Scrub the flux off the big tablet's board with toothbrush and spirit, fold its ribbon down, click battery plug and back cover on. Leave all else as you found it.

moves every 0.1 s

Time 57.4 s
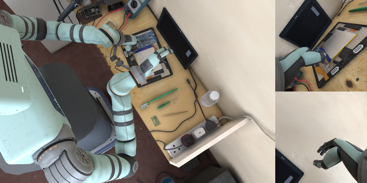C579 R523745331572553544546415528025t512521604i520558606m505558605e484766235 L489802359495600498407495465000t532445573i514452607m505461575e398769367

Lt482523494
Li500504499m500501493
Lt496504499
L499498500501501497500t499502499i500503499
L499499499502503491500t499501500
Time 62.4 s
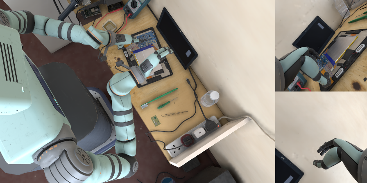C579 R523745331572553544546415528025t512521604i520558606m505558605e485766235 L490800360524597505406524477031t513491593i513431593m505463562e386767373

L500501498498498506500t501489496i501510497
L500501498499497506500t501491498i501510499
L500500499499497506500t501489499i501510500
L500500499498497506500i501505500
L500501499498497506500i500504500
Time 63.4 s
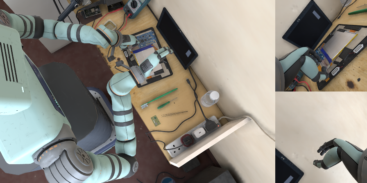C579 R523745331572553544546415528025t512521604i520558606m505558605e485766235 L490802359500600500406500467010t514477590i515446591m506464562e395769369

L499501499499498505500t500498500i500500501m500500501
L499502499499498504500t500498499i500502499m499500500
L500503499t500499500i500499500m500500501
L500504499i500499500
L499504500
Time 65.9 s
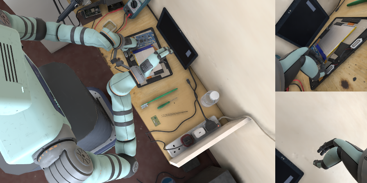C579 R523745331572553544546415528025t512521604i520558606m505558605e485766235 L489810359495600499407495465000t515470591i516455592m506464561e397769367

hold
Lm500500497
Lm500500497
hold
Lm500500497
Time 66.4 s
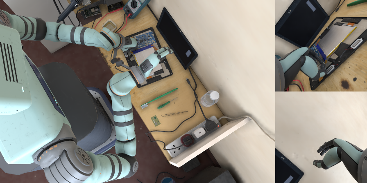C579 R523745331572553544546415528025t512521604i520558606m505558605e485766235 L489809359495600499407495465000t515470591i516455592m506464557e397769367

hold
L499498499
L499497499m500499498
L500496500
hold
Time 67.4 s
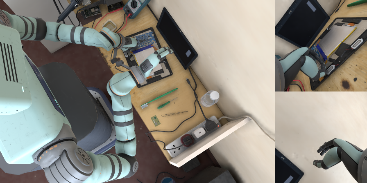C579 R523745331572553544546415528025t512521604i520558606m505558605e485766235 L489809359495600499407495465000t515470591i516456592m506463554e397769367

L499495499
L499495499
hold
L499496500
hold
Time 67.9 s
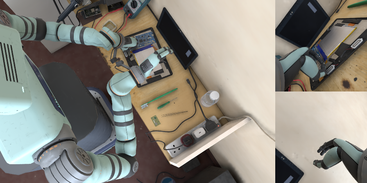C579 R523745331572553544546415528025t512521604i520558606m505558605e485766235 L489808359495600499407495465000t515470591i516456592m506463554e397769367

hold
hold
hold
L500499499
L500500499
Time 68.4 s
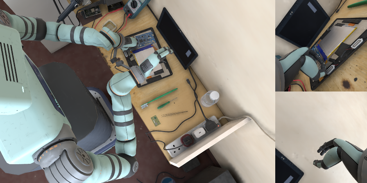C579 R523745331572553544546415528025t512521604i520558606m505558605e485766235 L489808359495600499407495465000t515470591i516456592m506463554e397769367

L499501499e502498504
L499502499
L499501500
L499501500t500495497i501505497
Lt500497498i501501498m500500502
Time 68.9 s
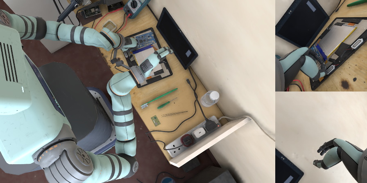C579 R523745331572553544546415528025t512521604i520558606m505558605e485766235 L489809359496600499407495465000t515470591i516456592m506463554e397769368

Lt499501499i499495499m500501506
Lt500504499i499491499m500501507
Lt499505500i498491500m500501506
Lm500500502
Li500498500m500500502
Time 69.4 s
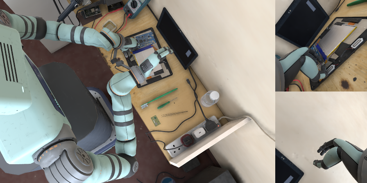C579 R523745331572553544546415528025t512521604i520558606m505558605e485766235 L489810359495600499407495465007t514475590i515446591m506464561e397769368

hold
hold
L500497499
L500494500
L499489500
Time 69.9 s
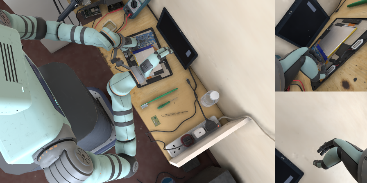C579 R523745331572553544546415528025t512521604i520558606m505558605e485766235 L489808359495600499407495465007t514475590i515446591m506464562e397769368

L499485500
L499485499
L499488499
hold
hold
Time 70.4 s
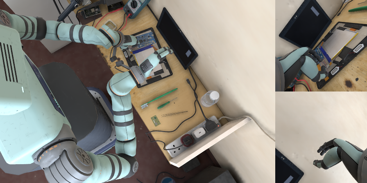C579 R523745331572553544546415528025t512521604i520558606m505558605e485766235 L489803359495600499407495465007t514475591i515446591m506464562e398769367

hold
hold
hold
Lt503499501i499497502
Lt521489502i499485508m499501512
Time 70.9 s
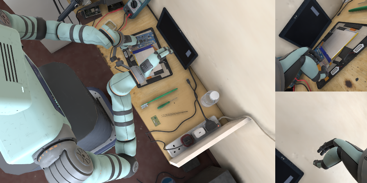C579 R523745331572553544546415528025t512521604i520558606m505558605e485766235 L489803359495600499407495465008t516474591i514444593m506464563e398769367

Lt536474496i500458505m498476538
Lt537460484i506443492m497432537
Lt520453473m499414513
Lt500459472i507477487m500433490
Lt490474483i504492493m501469484
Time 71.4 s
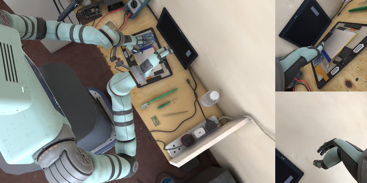C579 R523745331572553544546415528025t512521604i520558606m505558605e485766235 L489803359495600499407495465025t556420566i521385587m503380594e398769367

Lt491490494i501500500m501492494
Lt495505505i496518514m500518510
Lt494519511i493546523m500560511
Lt486530510i494566517m501579486
Lt475538501i498558505m502564464
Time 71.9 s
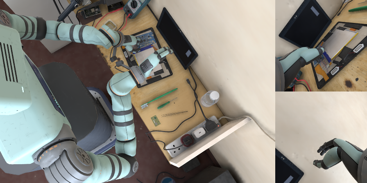C579 R523745331572553544546415528025t512521604i520558606m505558605e485766235 L489803359495600499407495465000t539435574i514435608m502447594e398769367

Lt477531495i500535498m503530464
Lt485520496
Li500503499
Lt496503498m500500495
R500500502 L500496500t498502499
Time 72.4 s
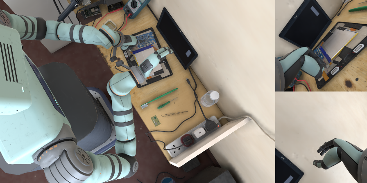C579 R523745332572553544546415528025t512521604i520558606m505558605e485766235 L489803359495600499407495465000t520461570i515459605m505463564e398769367

R502503506 L500492501i500501500
R505507513 L499489507501502497500t498501498
R508512521 L499486515502504493500
R509516526 L498485524502506489500
R510517529e506495523 L498486531503507486500
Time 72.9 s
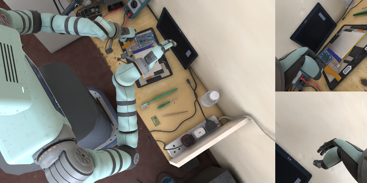C579 R527752342572553544545415528025t512521604i520558606m505558605e485766242 L490796367508600501405508471000t518463568i515460605m505463562e393766374

R510518530e507493525 L498487535504508484500
R511518529500500500500 L498487536504508483500
R511517527 L498487535504508484500
R510517526 L499488532503507486500
R509516521 L499490524502506489500
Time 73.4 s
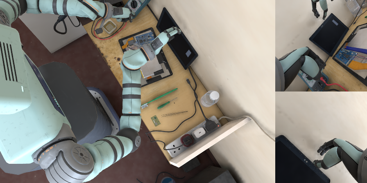C579 R534762358573553544545415527025t512521604i520558606m505558605e487762256 L490790387536593505408537487000t518463568i515460605m505463562e380757388

R508514514 L499493515502504492500
R505510508 L500496507
R503506502 L500498502
hold
R500499499
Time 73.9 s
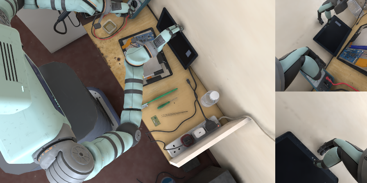C579 R536767362572553544545415528025t512521604i520558606m505558605e487761261 L490789390541591505410541489000t518463568i515460605m505463562e378754391

hold
hold
hold
hold
hold
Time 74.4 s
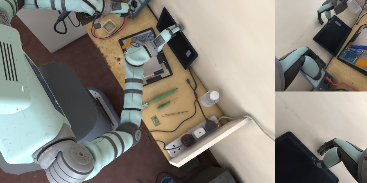C579 R536767362572553544545415528025t512521604i520558606m505558605e487761261 L490789390541591505410541489000t518463568i515460605m505463562e378754391

hold
R500498497 L500498498
hold
hold
hold
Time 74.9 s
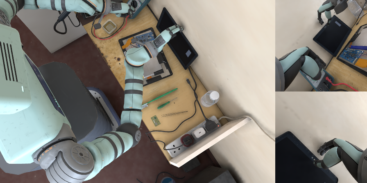C579 R536767361572553544545415528025t512521604i520558606m505558605e487761261 L490789390541591505410541489000t518463568i515460605m505463562e378754391

R501502499
R502506499
R500508498
R499510498i500501500
R499507498
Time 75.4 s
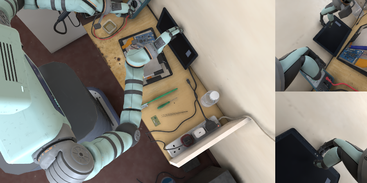C579 R536771361573553544545415527027t512521604i520560606m505560605e487761261 L490789390541591505410541489000t518463568i515460605m505463562e378754391

R498504497500499500500
R496502496
R493501494500500500500i500498499m500496499e500502495 L501499499
R490500492i500497499m500494499
R489500492i500496499
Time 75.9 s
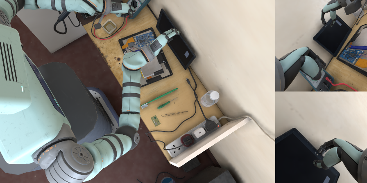C579 R532771359573552545544415527029t512520604i520561605m505563606e486762259 L490789390541591505410541489000t518463568i515460605m505463562e378754391

R490500492m500492498
R490501492i500496500m500492498
R490501492i500496500m500491498
R490499492i500496500
R492495493m500491497
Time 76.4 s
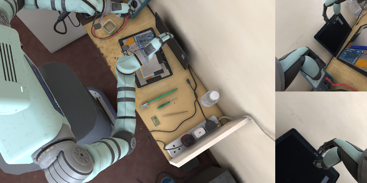C579 R527771355573552545544415528025t512520604i520557605m506559606e483765254 L490789390541591505410541489000t518463568i515460605m505463562e378754391

R493493494i499497499m499492497
R492493494i500500499
R491496493i500502500m500502501
R491502493i500503501m500505502
R492506493m500505502
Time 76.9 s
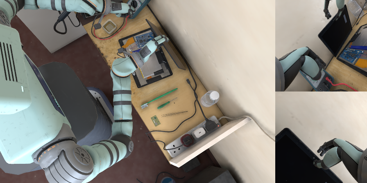C579 R522770352572553545545415528024t512520604i520558605m505556605e480767251 L490789390541591505410541489000t518463568i515460605m505463562e378754391

R494509494m500503501
R496510495
R498505497
hold
hold
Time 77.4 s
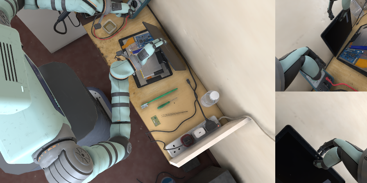C579 R521774351572553545545415528025t512520604i520558606m505558605e479768250 L490789390541591505410541489000t518463568i515460605m505463562e378754391

hold
hold
R499499499
R499499500t500503500i500496500m500497500
Rt500505500i500494500m500495500
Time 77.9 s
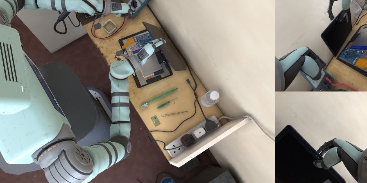C579 R521774351572553545545415528022t512521604i520556606m505557605e479768250 L490789390541591505410541489000t518463568i515460605m505463562e378754391

Rt500505500i500494500m500495500
Rt500505500i500494500m500495500
Rt500504500i500494500m500495500
Rt500504500i500494500m500495500
Rt500505500i500493500m500495500
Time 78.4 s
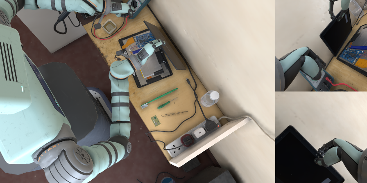C579 R521774351572553545545415528008t513528605i520547606m505549605e479768250 L490789390541591505410541489000t518463568i515460605m505463562e378754391

Rt500505500i500493500m500495500
Rt500505500m500495500
R500499499t500502499m500499499
Rt502516494i498493497m500495497
Rt504528487i497489495m499491494
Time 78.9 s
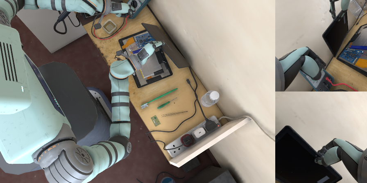C579 R521774351572553545545415528001t512529605i520542605m505543604e479768250 L490789390541591505410541489000t518463568i515460605m505463562e378754391

Rt505535481i495486493m499488492
R499497498i495487493m499490494
R498496498t506534481i494487493m500489494
R497495497t506533483i494488494
R496494496t506531483m499487493e503500498
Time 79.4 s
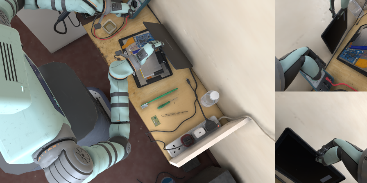C579 R520773351572553544545415528000t512533604i521541605m504543604e478768250 L490789390541591505410541489000t518463568i515460605m505463562e378754391

R496493496i494485493
R496492496
R497494497
R498496498
hold
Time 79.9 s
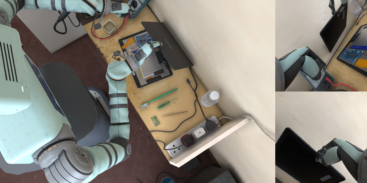C579 R518770350572553544545415528000t512532604i521541605m505542604e478768249 L490789390541591505410541489000t518463568i515460605m505463562e378754391

hold
hold
hold
hold
R498499499
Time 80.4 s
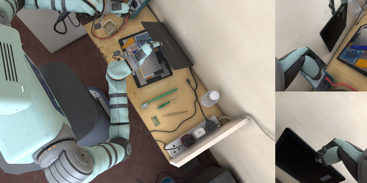C579 R518770350572553544545415528000t512532604i521541605m505542604e478768249 L490789390541591505410541489000t518463568i515460605m505463562e378754391

R497499499501501500500
R496499499501502500500
R494500499500503501500
R493501499500503501500
R492501499501503501500
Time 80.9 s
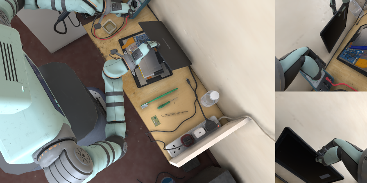C579 R515771350574554541547416525000t512532604i521540605m505542604e475769250 L490789390541591505410541489000t518463568i515460605m505463562e378754391

R491500499501504501500
R491500500501504501500
R491501500501503501500
R492501499500503501500
R492501499500504501500m499487491
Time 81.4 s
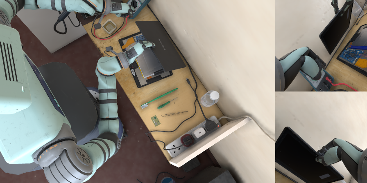C579 R511773350575555537551417521000t512532604i521540605m505542604e469771254 L490789390541591505410541489000t518463568i515460605m505463562e378754391

R491501499501504502500
R490502499501503501500
R490503498500503501500
R488505496
R487507495
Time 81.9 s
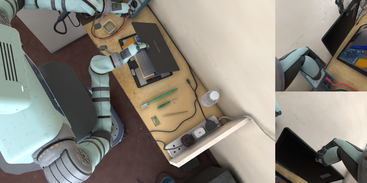C579 R505776349576557533554418518000t512532604i521540605m505542603e462772256 L490789390541591505410541489000t518463568i515460605m505463562e378754391

R487508494
R487510493
R486512493
R486514494499499499500
R486516494498498499500e498501494
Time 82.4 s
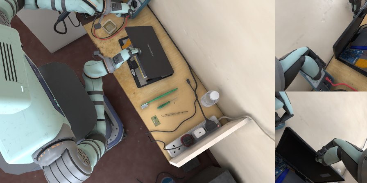C579 R497783347576556533553417519000t512532604i521540605m505541603e457773253 L490789390541591505410541489000t518463568i515460605m505463562e378754391

R487518493498497500500
R489517494499498500500t506532482m499489493
R491514495499499500500
R494510497
R496507498
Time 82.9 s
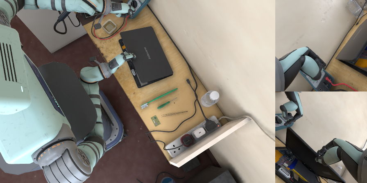C579 R492791345576556535551417522000t513531604i521541605m504541602e456773251 L490789390541591505410541489000t518463568i515460605m505463562e378754391

R498503498
hold
hold
hold
hold
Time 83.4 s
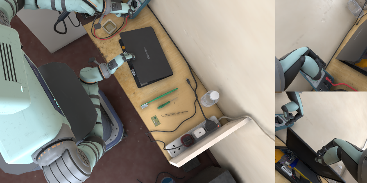C579 R492791344576556535551417522000t513531604i521541605m504541602e455773250 L490789390541591505410541489000t518463568i515460605m505463562e378754391

R499504498 L507499493500503500500
R497509498 L515499485500506500500
R497514497e502499503 L525501477500509500500
R497517497e507499504 L533504470500511501500
R497516498e507499505 L535509467500510501500
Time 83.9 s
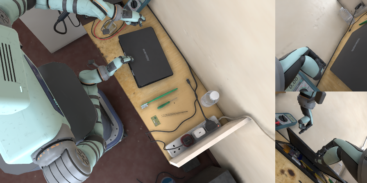C579 R490798344576555535551417522000t513529605i521541605m504542603e456773251 L503791378541591499409541503000t518463568i515460605m505463562e390753392

R498514498e506498505 L535512465500508501500
R499510499e505498504 L533513465500507501500
R499506499e504499503 L530514468500506500500
R500503499499500502500t504537481i494485493m500488494 L521515477500504500500
L511514487500503500500
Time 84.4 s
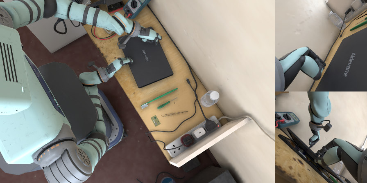C579 R489802343576555535550416522002t513528605i521541605m504543603e458773254 L518800363539592494409539513000t518463568i515460605m505463562e409756385

L504512494
L501509498
L499507499
R500500500499501502500e502499503 L500504499
R500500500499502502500e503498505 L500501498
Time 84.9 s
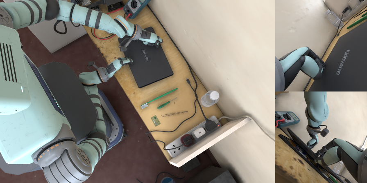C579 R489802343577555534550416522002t513527605i521541605m504543603e459772254 L519805362539592494409540514000t518463568i515460605m505463562e411757383

R500500500500502502500t503529487i496489495m500491496e502498504 L500500498
Rt501511497i498496499m500497499e503499503 L501500498
R500500500499501502500t501500500i499501500m500501500
Rt500499500e504499503
Rt500499500i500502501m500503500
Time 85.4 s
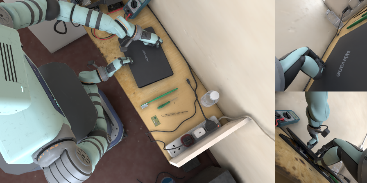C579 R489803343576556533552417521006t513524606i521543605m504543603e460772256 L519805361539592494409540514000t518463568i515460605m505463562e412757383

Rt500499499m500503500
Rt500497499i500506500m500506500
Rt500499499i499511499m501505501 Li499500500
Rt500500499i499509499m501504502
Rt500501500i499505500m501503502
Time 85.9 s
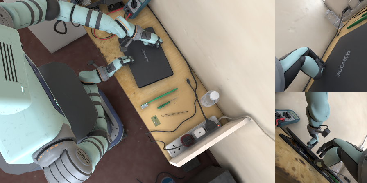C579 R489803343576556532552417521016t513523604i520553605m505550604e460772256 L519805361539592494409540514000t518463568i514460605m505463562e412757383

Rt500502499
Ri500499500e504499502 Li499499500
R500499499t500503500
R500499499
R498499498 Li499498501
